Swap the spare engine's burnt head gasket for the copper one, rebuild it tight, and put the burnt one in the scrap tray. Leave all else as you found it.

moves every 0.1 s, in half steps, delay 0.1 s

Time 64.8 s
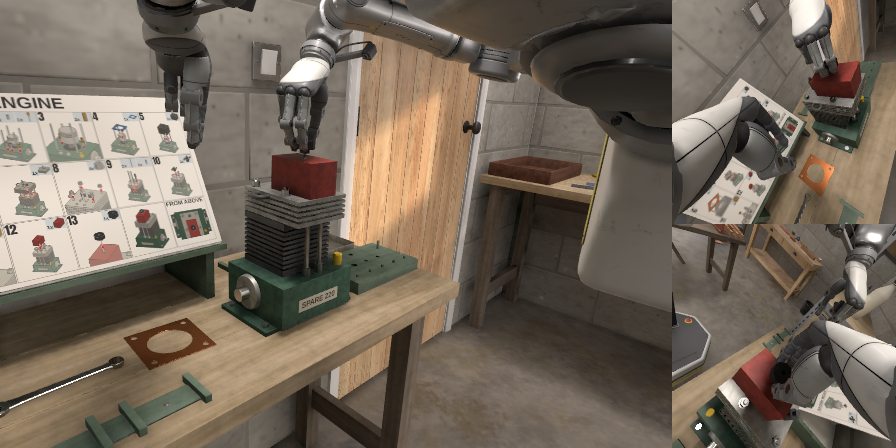C517 R489520443500600500460500408028t515528634i526572636m507571635r489547560e583475480 L455515400500600500519500402011t515469634i516431635m507453580r489456572e448461286

R504496499500466500500t500513497e465504483
R503496500500480500500t500513497
R503496500t500513497
Rt500513497
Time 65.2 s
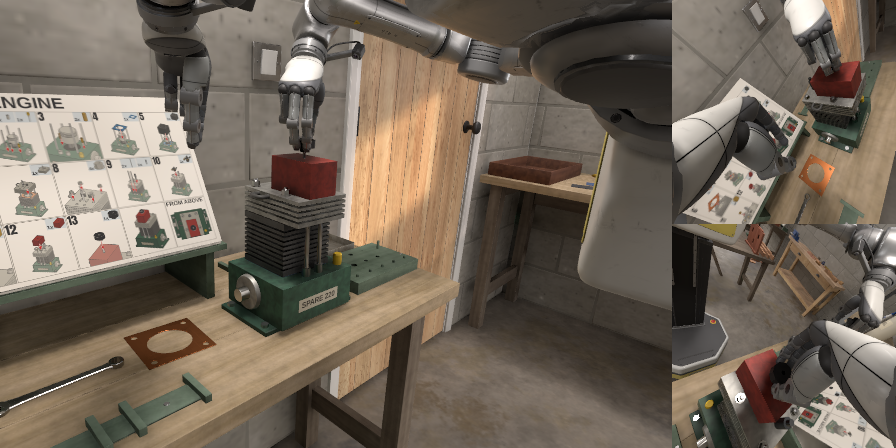C517 R489520443500600500481499402028t515528634i526572636m507571635r489547560e577476477 L454515400500600500519500402011t515469634i516431635m507453580r489456572e448460286

Rt500513497
Rt500513497
Rt500513497
Rt500513497
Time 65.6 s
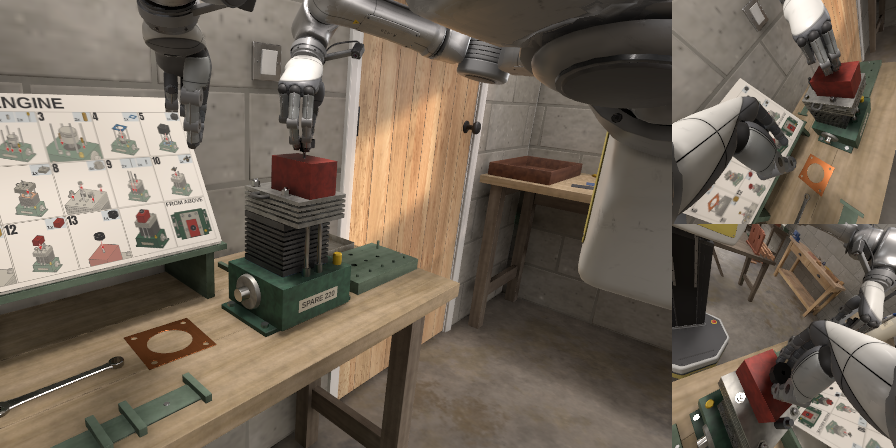C517 R489520443500600500481500402028t515528634i526572636m507571635r489547560e577476477 L455515400500600500519500402011t515469634i516431635m507453580r489456572e448461286

Rt500513497
R503496500t500513497
R503490500t500513497
R504482499t500513497
R504478499t500513497
R504476499t500513497
